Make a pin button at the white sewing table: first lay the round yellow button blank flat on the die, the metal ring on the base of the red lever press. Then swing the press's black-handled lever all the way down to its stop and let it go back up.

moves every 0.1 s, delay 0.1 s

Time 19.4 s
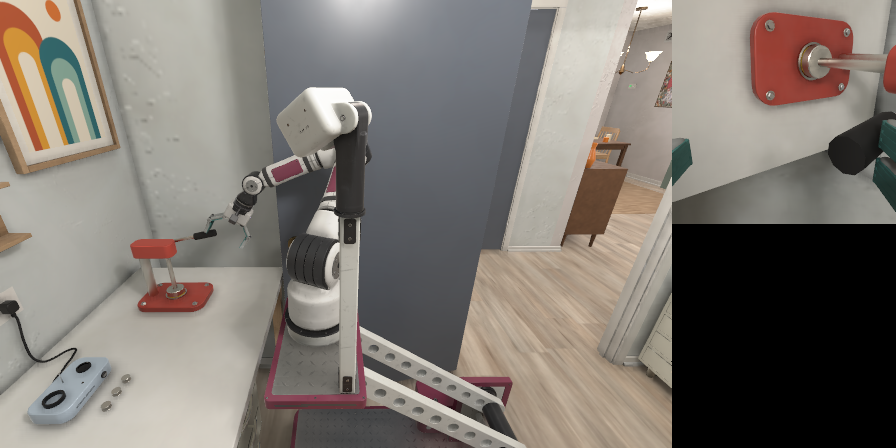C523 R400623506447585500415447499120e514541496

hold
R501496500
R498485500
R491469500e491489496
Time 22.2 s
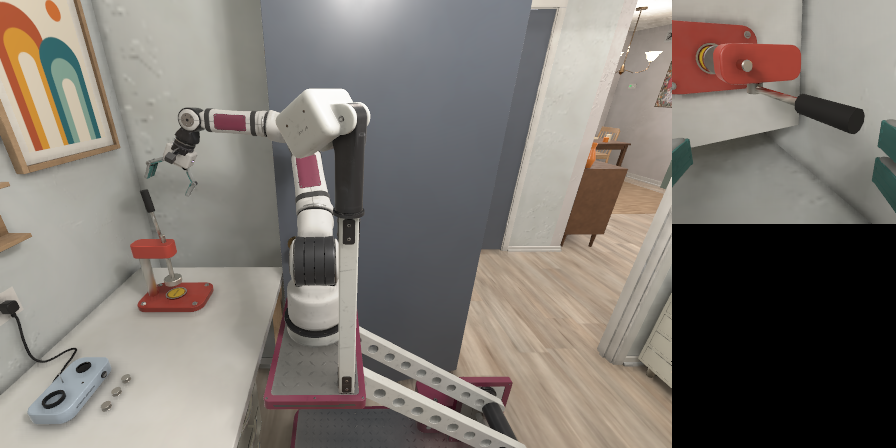C523 R363571506450586500414450499119e480527490

R519494500
R512496500
hold
hold
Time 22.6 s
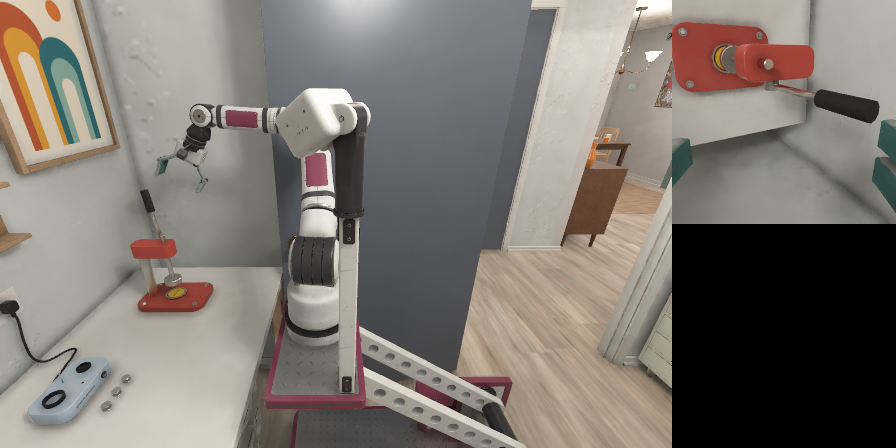C523 R370569506450586500414450499119e485527490

hold
hold
hold
R500499499
hold
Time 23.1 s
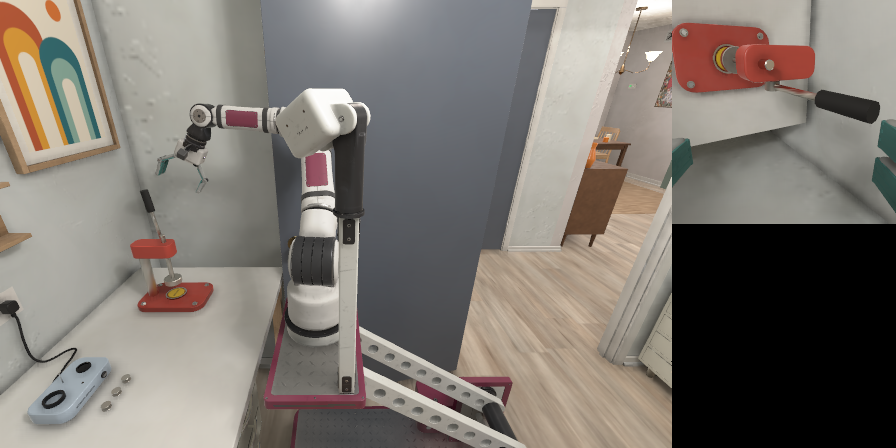C523 R369569506450587500413450499119e485527490

hold
R501498499
hold
hold
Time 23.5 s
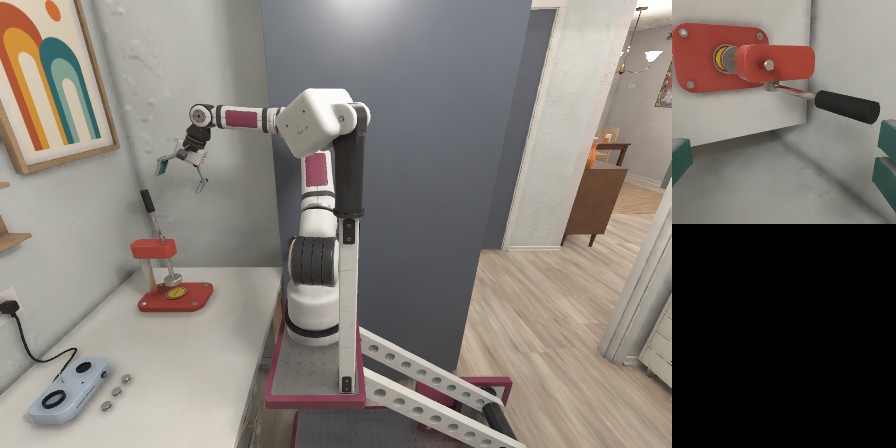C523 R369569506450587500413450499119e485527490

hold
hold
hold
hold
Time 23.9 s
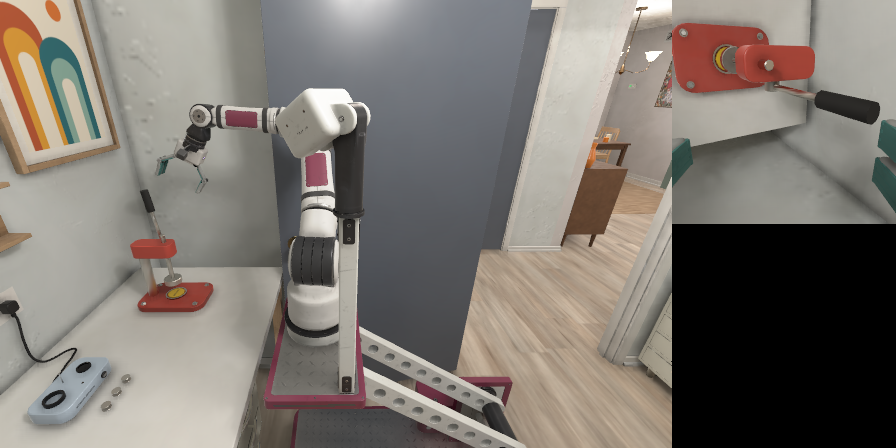C523 R369569506450587500413450499119e485527490

done
